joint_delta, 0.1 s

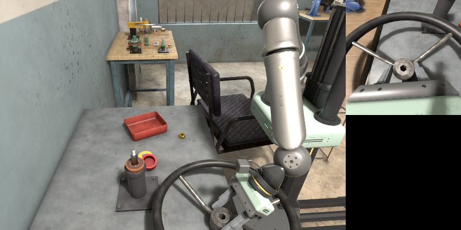R joints -44 49 28 102 -93 50 -53, 412 491 44, 65 9 -75, 14 -99 1, 58. Torso joints 485. Base. Camera 566 852 589, -6 -84 -54, -100 8 0

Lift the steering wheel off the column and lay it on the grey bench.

R496506496502490500514490 B500500500
